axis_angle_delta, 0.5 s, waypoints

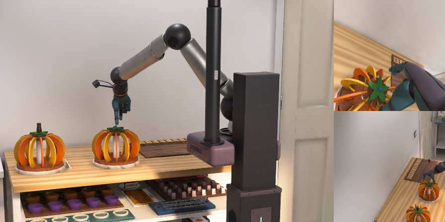R 503 353 199, 1 1 -100, 94 -33 0, 96, tips 15 -12 123, 24 105 124, 6 106 126, -10 40 66, -22 39 59. Base. Camera -1805 968 637, 93 -34 -17, -34 -94 0

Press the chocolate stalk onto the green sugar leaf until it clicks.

position: 2.5 -10.3 -2.0; rotation: -0.01 0.01 -1.00 9.4; gripper: 6.1; thumb: 0.0 1.6 0.2; index: 0.0 -2.9 0.1; middle: 0.0 -2.4 -0.1; ring: 0.0 0.0 0.0; little: 0.0 0.0 0.0
base: 0.0 0.0 0.0
